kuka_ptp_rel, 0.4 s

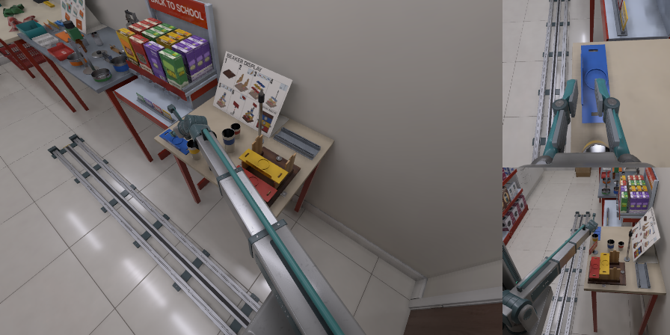R joints -69 85 178 181 27 -40 144, 341 936 929, -2 77 -64, 100 2 0, 23. Torso joints 658. Base. Camera 11 216 1638, 45 37 -81, 64 -77 0

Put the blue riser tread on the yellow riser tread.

PTP_REL {A1 -2.05, A2 -2.73, A3 31.2, A4 31.1, A5 -0.52, A6 3.36, A7 0.98}
